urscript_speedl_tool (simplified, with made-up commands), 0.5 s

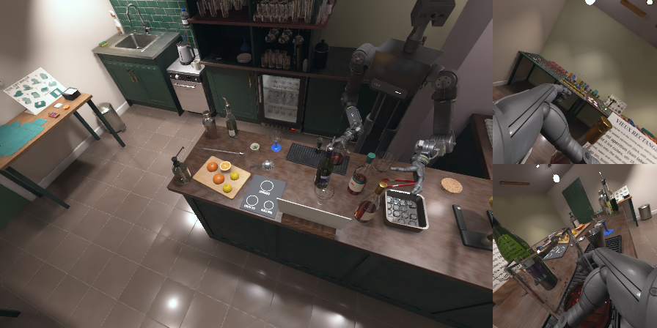R 419 1065 877, -27 33 -90, -96 0 29, 81, tips 12 -28 93, 18 94 102, 3 85 105, -10 84 102, -24 85 87. L 551 848 524, -94 23 -25, -25 0 97, 81, tips 13 23 96, 18 -102 97, 3 -102 98, -11 -102 95, -24 -98 78. Base. Camera 1141, -8 79 61, 99 10 0

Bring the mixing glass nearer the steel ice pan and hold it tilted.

right: speedl(in_tool([0.000, -0.001, 0.000, 0.00, 0.00, 0.00]), a=5)
right: rq_move(24)
right: set_thumb([0.003, 0.070, 0.026])
right: set_index([-0.001, -0.051, 0.013])
right: set_middle([0.000, -0.027, -0.001])
right: set_ring([0.000, -0.015, 0.001])
right: set_little([0.000, -0.005, 0.003])
left: speedl(in_tool([0.000, -0.001, -0.001, 0.00, 0.00, 0.00]), a=5)
left: rq_move(0)
left: set_thumb([0.000, 0.000, 0.000])
left: set_index([0.000, 0.000, 0.000])
left: set_middle([0.000, 0.000, 0.000])
left: set_ring([0.000, 0.000, 0.000])
left: set_little([0.000, 0.000, 0.000])
set_base([0.000, 0.000, 0.000])
